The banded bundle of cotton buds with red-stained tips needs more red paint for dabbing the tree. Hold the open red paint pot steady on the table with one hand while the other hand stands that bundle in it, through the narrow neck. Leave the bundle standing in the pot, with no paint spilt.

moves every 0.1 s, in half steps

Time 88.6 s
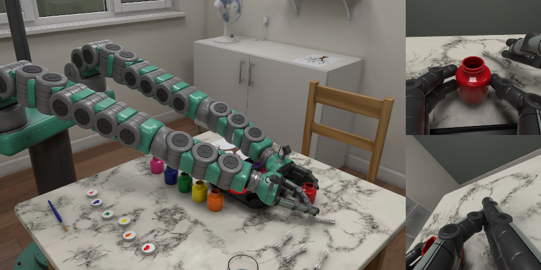C525 R574651458593526475464555425000t500517641i512521658m488521658e452615498 L577657479559533426421505439040t500529646i512471647m488472646e487616566

R502506498 L500500500
R502504500
hold
L500500500
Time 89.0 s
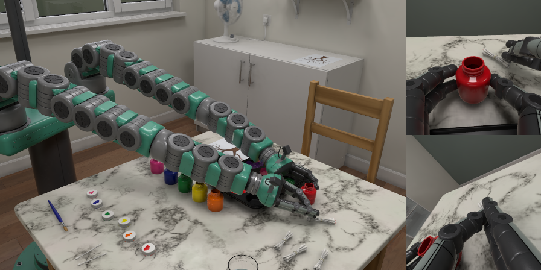C525 R574652458593526475464555425000t500517641i512521658m488521658e452617498 L577657479559533426421505439040t500529646i512471647m488472646e487616566

hold
hold
R500504500
hold
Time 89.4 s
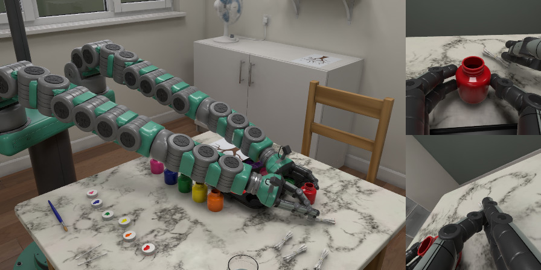C525 R574652458593526475464555425000t500517641i512521658m488521658e452617498 L577657479559533426421505439040t500529646i512471647m488472646e487616566

R496506502e505494514
R492502502
R490500504
R488498503 L500500500
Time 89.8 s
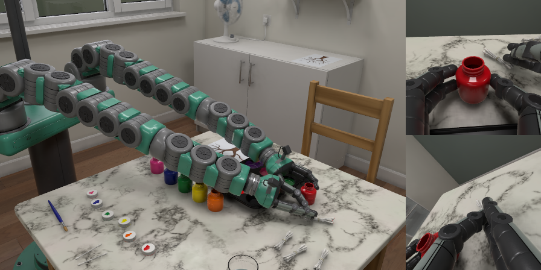C525 R573653458593526475464555425000t500517641i512521658m488520657e453616501 L577657479559533426421505439040t500529646i512471647m488472646e487616566

R486498503500502500500
R486498501 L500500500
R490498502
R492498502
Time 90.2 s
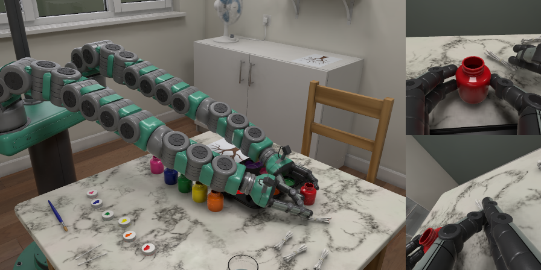C525 R569653458593526474464555425000t500517641i512521658m488520657e452615505 L577657478559533426421505439040t500529646i512471647m488472646e487616566

hold
R496500500
L500500500
hold
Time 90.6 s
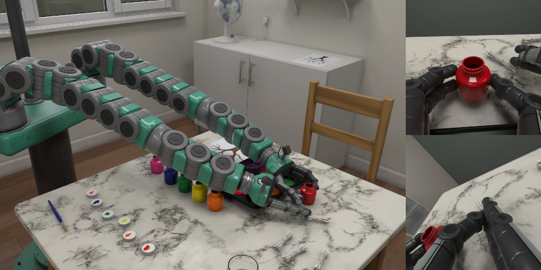C525 R569653459593526474464555425000t500517641i512521658m488520657e452614506 L577657479559533426421505439040t500529646i512471647m488472646e487616566

hold
hold
hold
hold
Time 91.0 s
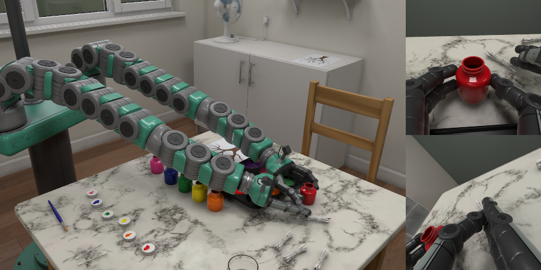C525 R569653459593526474464555425000t500517641i512521658m488520657e452614506 L577657479559533426421505439040t500529646i512471647m488472646e487616566

R498498500 Li500507498m500505499
R496498500
R494500502
R492500502
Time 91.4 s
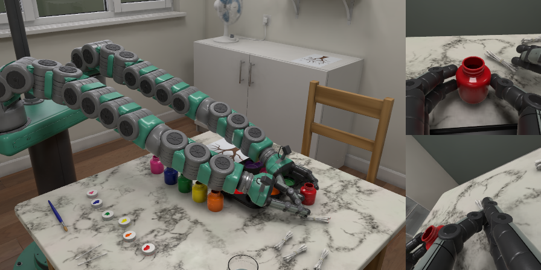C525 R568652459593526474464555425000t500517641i512521658m488520657e451614507 L577657479559533426421505439040t500529646i512471646m488472646e487616566

R492500502
R492500502
R492500500
R494500500
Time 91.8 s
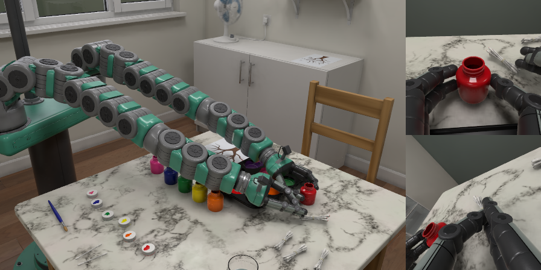C525 R566653459593526474464555425000t500517641i512521658m488520657e450614508 L577657479559533426421505439040t500529646i512471646m488472646e487616566

R496498502
R496498502
hold
hold
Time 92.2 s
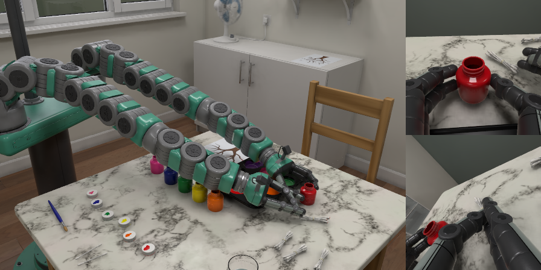C525 R565652459593526474464555425000t500517641i512521658m488520657e450613509 L577657479559533426421505439040t500529646i512471646m488472646e487616566

R500500500
hold
R500500500502500500500
R500494500506502500500
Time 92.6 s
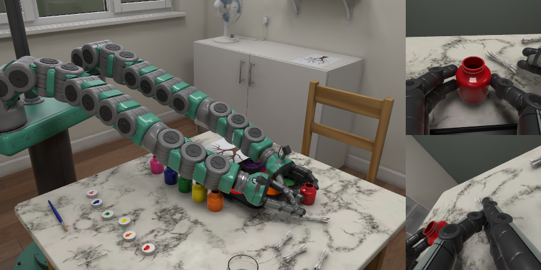C525 R565652459593526474463556426000t500517641i512521658m488520657e450613509 L577657479559533426421505439040t500529646i512471646m488472646e487616566

R498490500512504499500
R500490500522506499500
R502494498528508499500
R504496496530510499500
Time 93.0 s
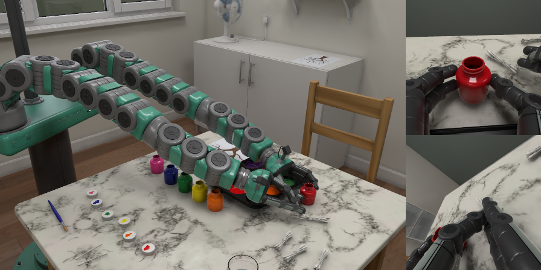C525 R565651459592529474461568438000t500517641i512521658m488520657e451607507 L577657479559533426421505439040t500529646i512471646m488472646e487616566

R504496496532510499500
R506498496534510500500
R506500496532510499500 L500500500
R504500496528510499500
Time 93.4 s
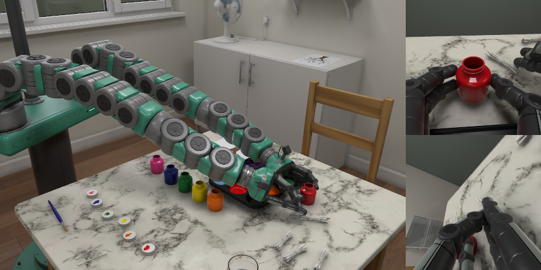C525 R567650458590534474458580457000t500517641i512521658m488520657e452601502 L577657479559533426421505439040t500529646i512471646m488472646e487616566

R502500496524508501500
R502498498522506499500
R502496498518506499500
R502498498518506499500
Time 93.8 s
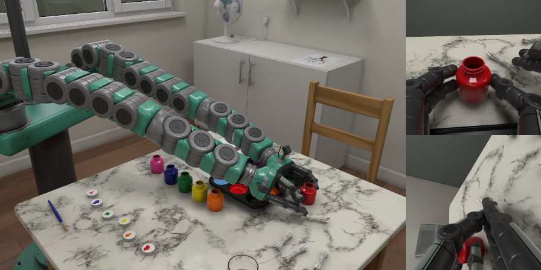C525 R568650458589537474456586474000t500517641i512521658m488520657e451599497 L577657479559533426421505439040t500529646i512471646m488472646e487616566

R502500498518506499500
R504500498516506501500 L500500500
R506498498518506501500e511510519
R506500498522508501500e511518523 L500500500
